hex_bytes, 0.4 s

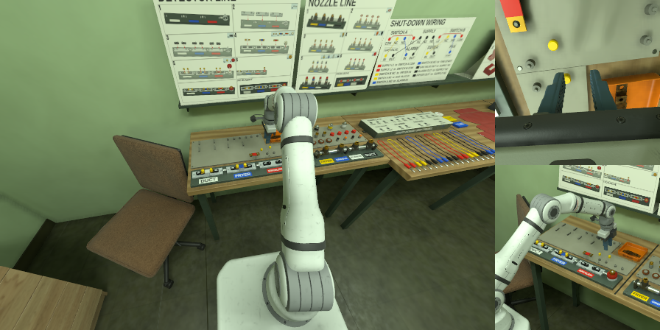R 110 576 763, -2 99 11, -20 -11 97, 31. Camera 627, 0 72 69, 100 0 0

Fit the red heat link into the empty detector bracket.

B3857C7EC8D980F7FBB88
